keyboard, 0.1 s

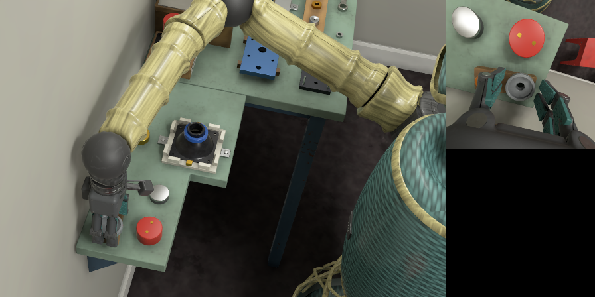R -120 1236 756, 0 100 0, -18 0 -98, 67. Camera 1273, 7 79 61, 100 -9 0

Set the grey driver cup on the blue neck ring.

> x25
